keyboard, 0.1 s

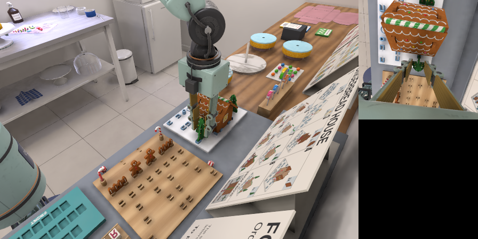R 47 518 531, -1 100 0, 75 0 -66, 41. Base. Camera 1494, -4 67 74, 100 6 0

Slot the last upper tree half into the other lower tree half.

> f3 x2
